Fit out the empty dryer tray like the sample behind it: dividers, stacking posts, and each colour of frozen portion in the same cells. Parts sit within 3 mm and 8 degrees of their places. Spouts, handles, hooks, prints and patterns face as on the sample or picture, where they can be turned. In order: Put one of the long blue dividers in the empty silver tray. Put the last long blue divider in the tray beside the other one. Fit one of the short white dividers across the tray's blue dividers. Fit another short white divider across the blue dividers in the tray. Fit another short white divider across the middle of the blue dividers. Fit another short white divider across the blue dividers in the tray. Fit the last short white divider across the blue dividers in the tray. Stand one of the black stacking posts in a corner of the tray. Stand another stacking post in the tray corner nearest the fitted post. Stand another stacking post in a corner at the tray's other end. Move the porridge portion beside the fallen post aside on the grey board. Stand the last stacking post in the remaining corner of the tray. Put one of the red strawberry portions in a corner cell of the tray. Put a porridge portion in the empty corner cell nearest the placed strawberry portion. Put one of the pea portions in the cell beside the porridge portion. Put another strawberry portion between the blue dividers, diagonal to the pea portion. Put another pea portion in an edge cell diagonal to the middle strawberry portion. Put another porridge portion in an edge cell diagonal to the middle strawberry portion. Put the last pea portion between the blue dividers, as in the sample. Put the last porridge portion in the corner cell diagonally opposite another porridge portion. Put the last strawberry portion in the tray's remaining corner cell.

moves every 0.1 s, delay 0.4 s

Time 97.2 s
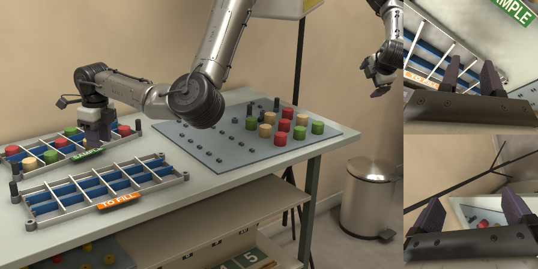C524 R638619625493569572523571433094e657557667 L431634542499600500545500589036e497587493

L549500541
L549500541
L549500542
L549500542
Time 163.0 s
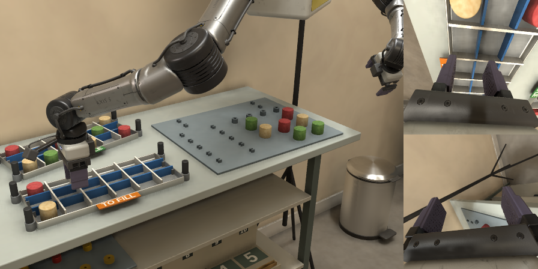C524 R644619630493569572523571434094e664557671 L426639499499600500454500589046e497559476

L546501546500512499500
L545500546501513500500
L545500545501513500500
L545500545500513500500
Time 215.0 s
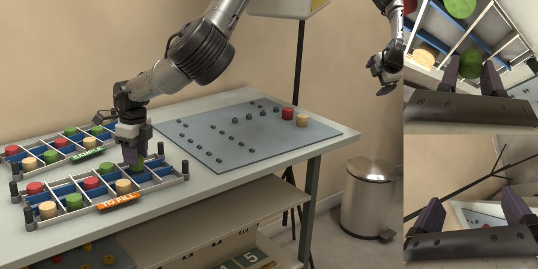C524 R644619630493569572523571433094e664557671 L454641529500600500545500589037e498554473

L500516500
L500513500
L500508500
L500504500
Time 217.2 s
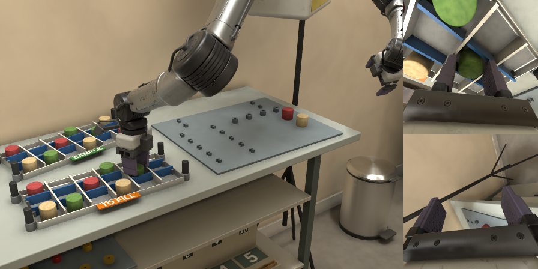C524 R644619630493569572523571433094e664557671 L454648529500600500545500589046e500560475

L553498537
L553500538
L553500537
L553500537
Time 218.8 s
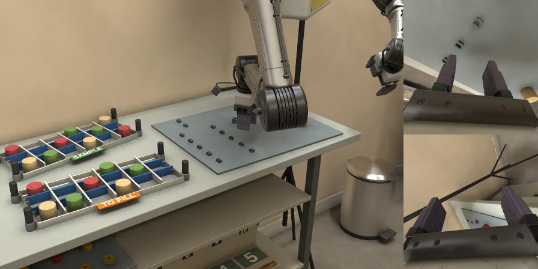C524 R644619630493569572523571434094e664557671 L536640585500600500545500589046e546594503

L552501535e531499534
L547501533e527497533
L536502525
L524503517
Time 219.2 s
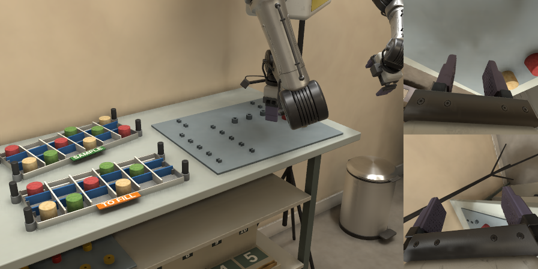C524 R644619630493569572523571434094e664557671 L559640601499600500545500589046e562598519

L512503508
hold
hold
hold
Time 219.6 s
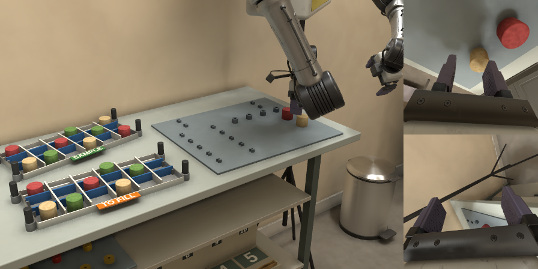C524 R644619630494569572523571434094e664557671 L579641615499600500545500589046e574597533

hold
L500507500
L500513500
L500515500
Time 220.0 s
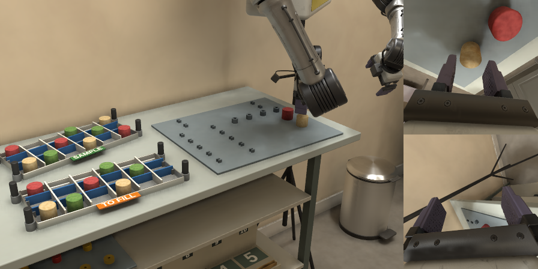C524 R644619630493569572523571433094e664557671 L582641617500600500545500589046e575596535

L500513500
L500508499
L500503500
hold
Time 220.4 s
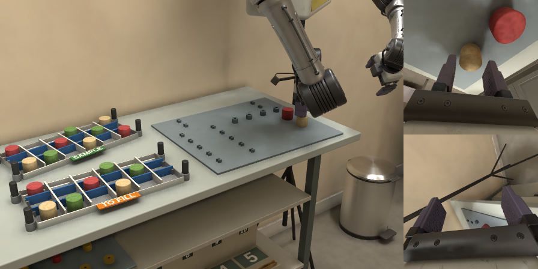C524 R644619630493569572523571433094e664557671 L582644617500600500545500589046e575597535

hold
L500500500500500500488
hold
hold
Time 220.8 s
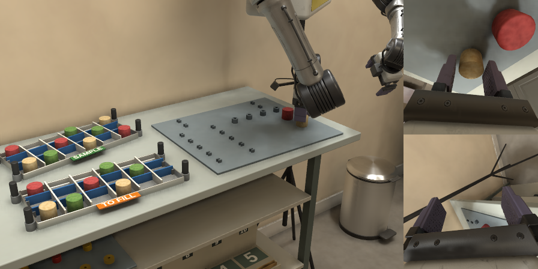C524 R644619630493569572523571433094e664557671 L582648617500600500545500589046e574597535

hold
hold
hold
L500498499500500500496
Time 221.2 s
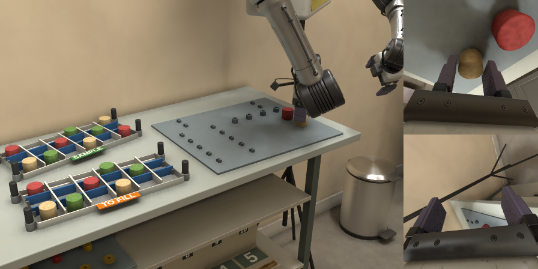C524 R644619630493569572523571433094e664557671 L582648617500600500545500589040e574597535

L499490499
L497481498
L487470493500498500500e500499493
L475463486500496500500e496499487
L461469478500494500500e491500481
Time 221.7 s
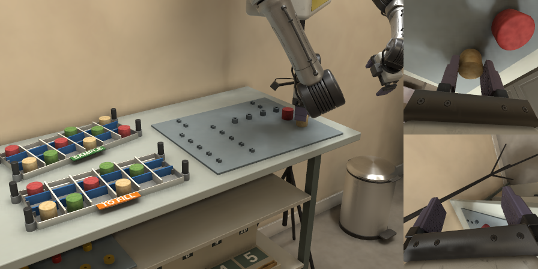C524 R644619630493569572523571433094e664557671 L582646616500600500545500589037e574597535

L451480472499492500500e485500476
L445491469499491500500e480501474
L444497469500490500500e478501473
L444500468500489501500e478501474
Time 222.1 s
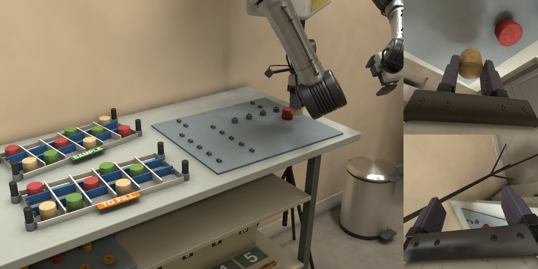C524 R644619630493569572523571433094e664557671 L575634612500600501541499591037e574596532

L444500468500488501500e477499476
L444500469499488500500e477498477
L444500469499488500500e477497479
L445500469500487501500e478497480
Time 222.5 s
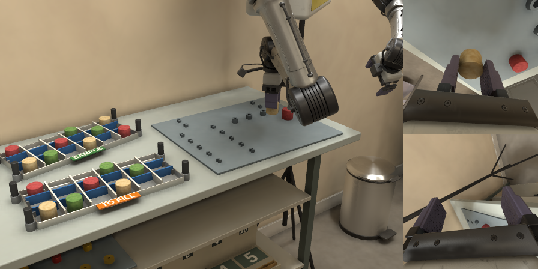C524 R644619630493569572523571433094e664557671 L548630597500600500526499597037e564597518

L445500468500487501500
L445500468500488500500
L444500469500488500500
L444500469499488501500
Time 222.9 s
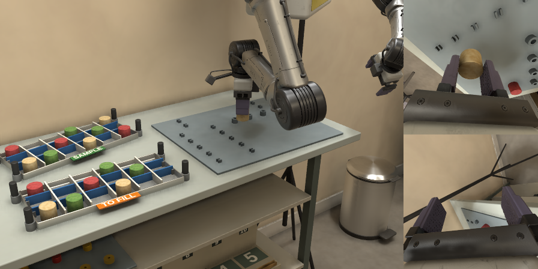C524 R644619630493569572523571433094e664557671 L523630584500600500507500600037e553595509

L445500469499489501500
L445501469500490500500
L445501469500490500500
L444501469499491501500e471496492
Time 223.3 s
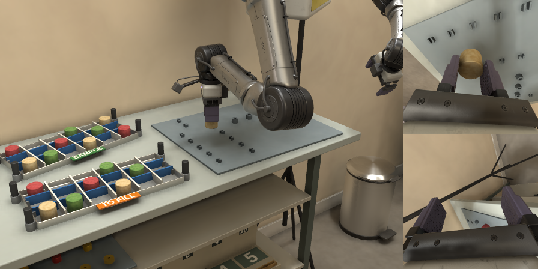C524 R644619630493569572523571433094e664557671 L502630572501600501491499600037e546594503

L447504470499493501500
L457513475500495500500
L470522482500497500500
L485524491
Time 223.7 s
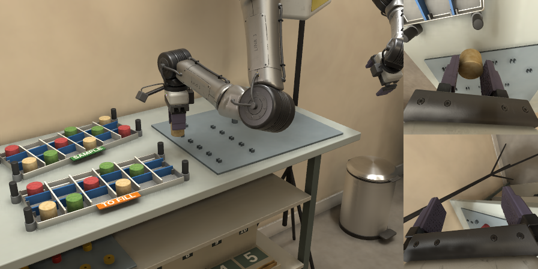C524 R644619630493569572523571433094e664557671 L478630559501600500475500597037e535594500

L496520498
L501512501
hold
hold
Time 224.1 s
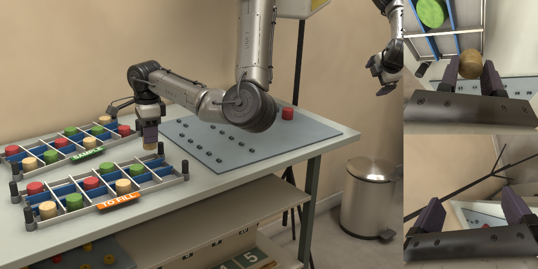C524 R644619630493569572523571433094e664557671 L460638549501600500469500595037e525593499

hold
L500505500
L500510500
L500514500
L500515500
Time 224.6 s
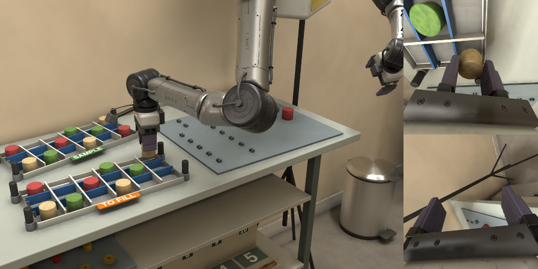C524 R644619630493569572523571433094e664557671 L460641549500600500469500595037e526593500

L500512500
L500508500
L500504500
hold
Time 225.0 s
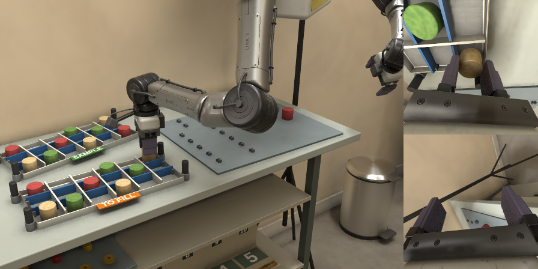C524 R644619630493569572523571433094e664557671 L460645549500600500469500595037e526594501

hold
L500500500
hold
hold
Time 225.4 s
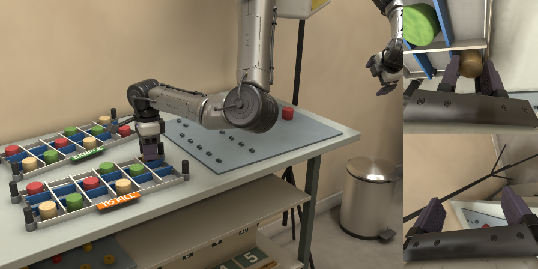C524 R644619630493569572523571433094e664557671 L460648549500600500469500595037e526595501

hold
L500500500500500500510
L500500500500500500509
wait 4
L500497500
L500491500
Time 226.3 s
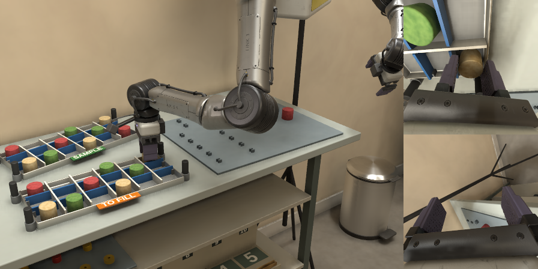C524 R644619630493569572523571433094e664557671 L460648549500600500469500595045e526595501

L502483501
L509473506
L520472515500502500500
L535483527500505500500
L546494535500507500500
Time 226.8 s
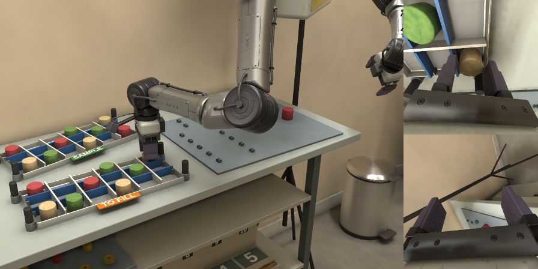C524 R644619630493569572523571433094e664557671 L461646549500600500469500595046e526594500

L550498538500508500500
L550499537500509500500
L548500537500510500500
L549501537500511499500
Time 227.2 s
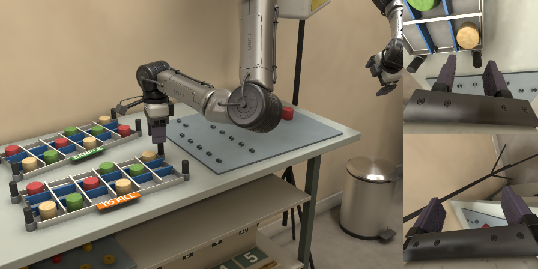C524 R644619630493569572523571433094e664557671 L469637555500600500473500596046e530594500

L549500537500512499500
L549500537501512500500
L548500536501512500500
L549500536500512499500e514506521
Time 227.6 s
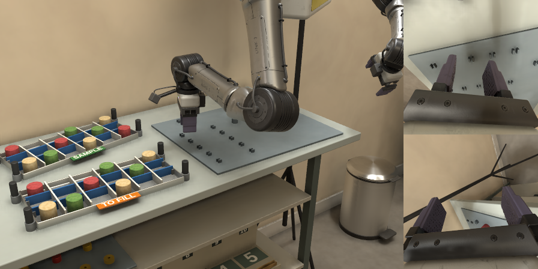C524 R644619630493569572523571433094e664557671 L491636571499600500486500599046e539597506

L549500537500512499500
L548500537500512500500
L549500537500512500500
L549500537500512499500
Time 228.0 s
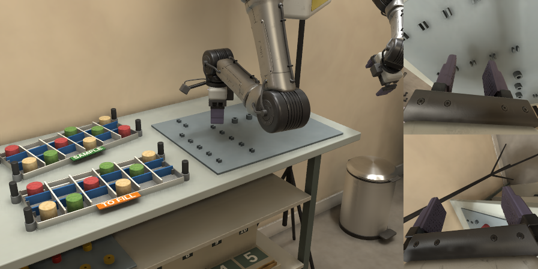C524 R644619630493569572523571433094e664557671 L512636587499600500504500600046e548600514

L548500537501511499500
L548500536501510500500e515503530
L549501536500509500500e515501531
L547503536500508499500e517499532
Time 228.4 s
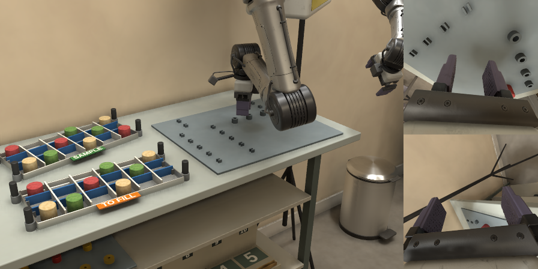C524 R644619630493569572523571434094e664557671 L534636603499600500522501597046e555602525

L544505534500507499500e517497530
L537508527500505500500
L525511517501503500500
L513511509
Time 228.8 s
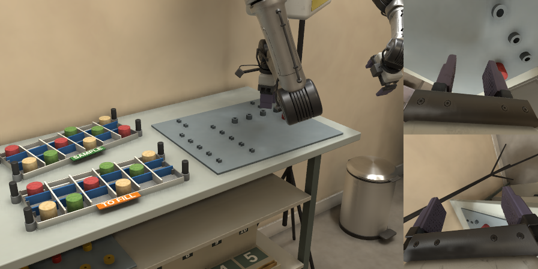C524 R644619630493569572523571433094e664557671 L556636619499600500537501593046e562603539

L504507503
L500502501500500499500
hold
hold
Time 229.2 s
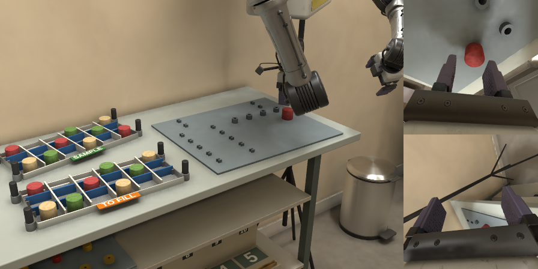C524 R645619630493569572523571434094e664557671 L572640631499600500545500589046e568602550

L500507499
L500513499
L499515500
L499514500
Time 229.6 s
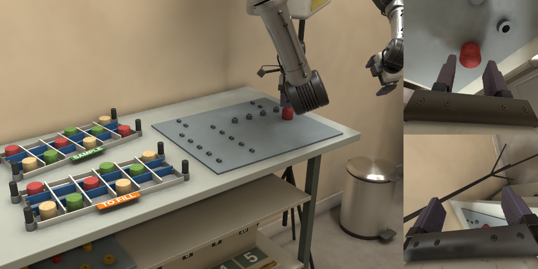C524 R644619630493569572523571433094e664557671 L573641632500600500545500589046e569602550

L500508500
hold
hold
hold
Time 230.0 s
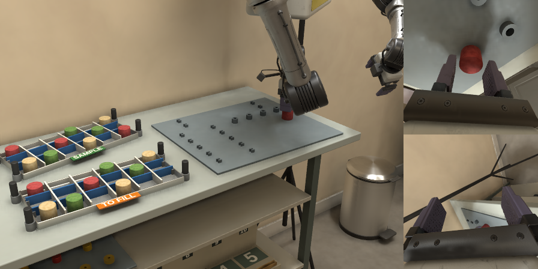C524 R644619630493569572523571433094e664557671 L573647632500600500545500589046e568602550

L500500500500500500488
hold
hold
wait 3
L500495500
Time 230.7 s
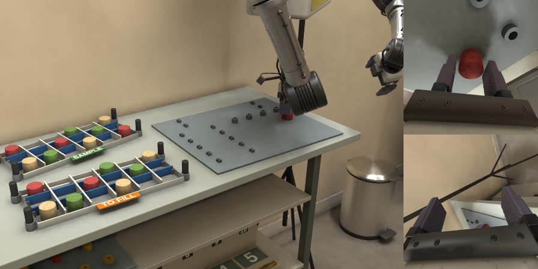C524 R644619630493569572523571433094e664557671 L573648632500600500545500589046e567602550

L499486499500500500496
L493475493
L484466482e496501485
L473467470e489503475
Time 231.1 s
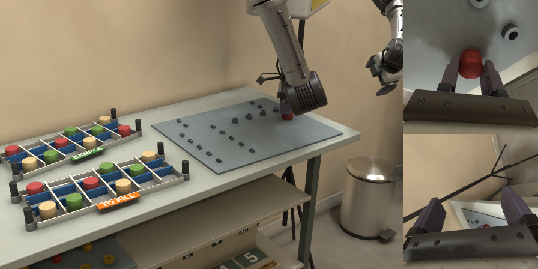C524 R644619630493569572523571433094e664557671 L573648632500600500545500589037e567602550

L464477460e483503466
L458488454e478501459
L456496451e474499455
L456500451e472496453
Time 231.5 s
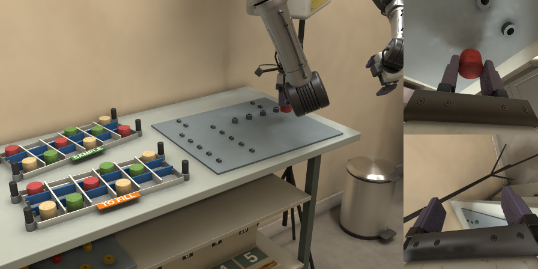C524 R645619630493569572523571434094e664557671 L569638628500600501545499589037e568602547

L456501452e471492452
L457500452e470488452
L457500452
L456500452
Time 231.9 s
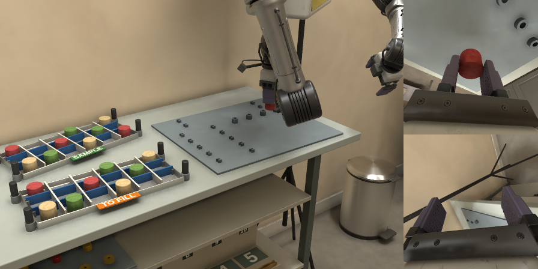C524 R644619630493569572523571433094e664557671 L550631607501600501545499589037e555602524

L456500452
L457500452
L458501452e463461453
L457500452
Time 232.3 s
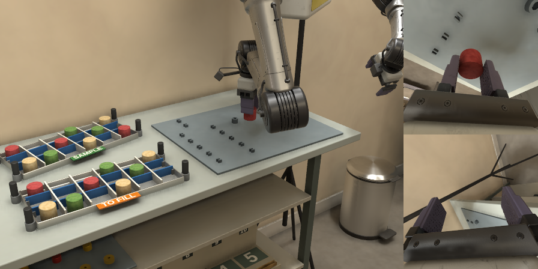C524 R644619630493569572523571433094e664557671 L531631586500600501545499589037e542595503

L456500452
L457500452
L458500453
L457501452
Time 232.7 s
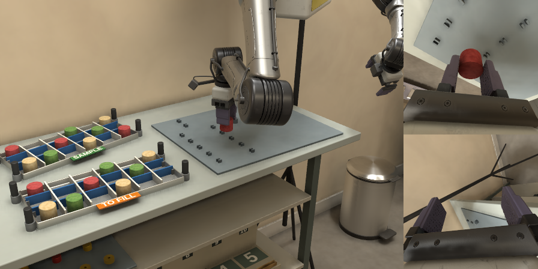C524 R644619630493569572523571433094e664557671 L514631568500600500545499589037e530583487

L457502452
L461507457
L468515466
L479520478
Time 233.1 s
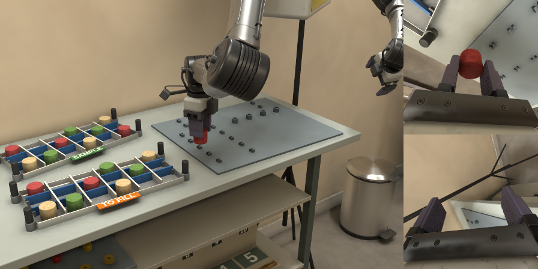C524 R644619630493569572523571433094e664557671 L495631547500600500545499589037e514559471

L492521490
L499516498
L501508501
hold
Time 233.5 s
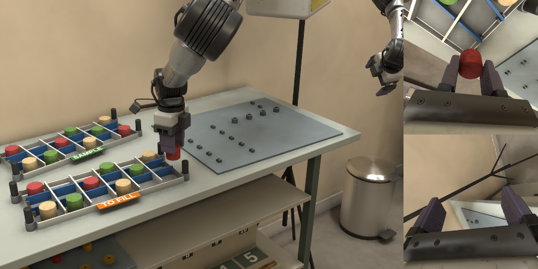C524 R644619630493569572523571433094e664557671 L476636527500600500545500589037e501540467

hold
hold
L500504500
L499510500
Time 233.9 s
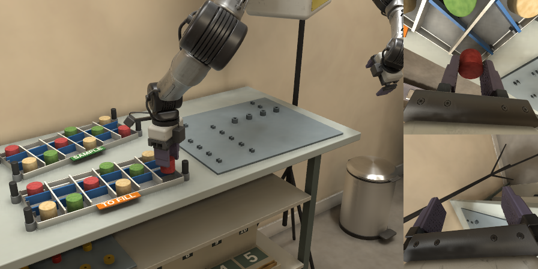C524 R644619630493569572523571433094e664557671 L475641526500600500545500589037e504545468

L500514501
L501515501
L500513500
L500509500
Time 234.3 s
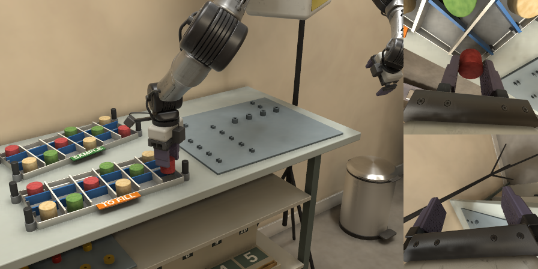C524 R644619630493569572523571433094e664557671 L475642526500600500545500589037e505547468

hold
L500501500
hold
hold
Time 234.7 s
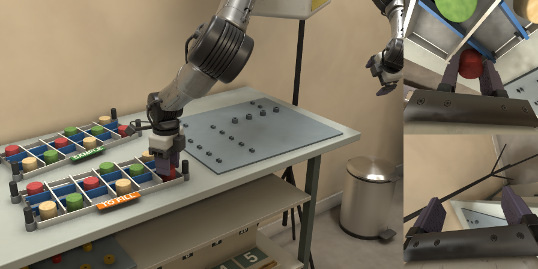C524 R644619630493569572523571433094e664557671 L475648526500600500545500589037e507552470

L500500500
hold
hold
hold
L500500500500500500510
L500500500500500500509
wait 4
L500497500
L500490500
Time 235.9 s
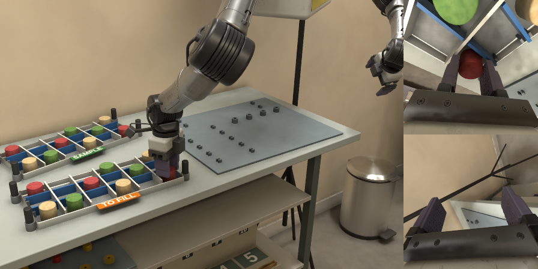C524 R644619630493569572523571433094e664557671 L475649526500600500545500589038e508553470

L501479500
L501465500
L504459502
L507465505
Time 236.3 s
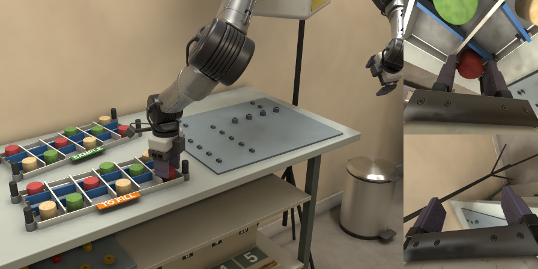C524 R644619630493569572523571433094e664557671 L475648526500600500545500589046e507553470

L510472508e481469501
L511476509e505488496
L513482509e523506493
L514490508e525515495
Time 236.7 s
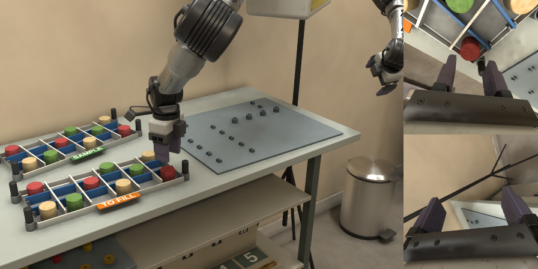C524 R644619630493569572523571433094e664557671 L476635526500600500545500589046e500538467

L509496507e516512497
hold
hold
hold
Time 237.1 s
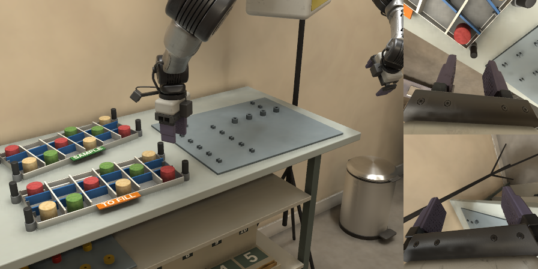C524 R644619630493569572523571433094e664557671 L482624531500600500545500589046e502533465

hold
hold
hold
hold
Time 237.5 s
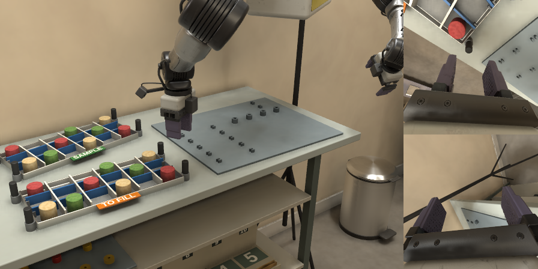C524 R644619630493569572523571433094e664557671 L483623532500600500545500589046e504534465

hold
hold
hold
hold
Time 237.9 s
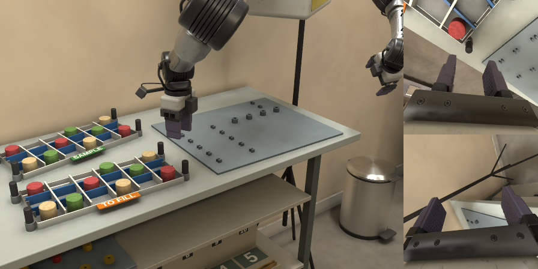C524 R644619630493569572523571433094e664557671 L483623532500600500545500589046e504534465

hold
hold
hold
hold
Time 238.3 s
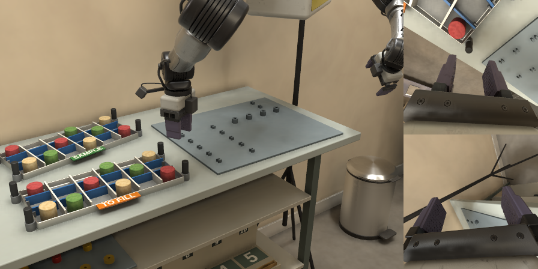C524 R644619630493569572523571433094e664557671 L483623532500600500545500589046e504534465

done
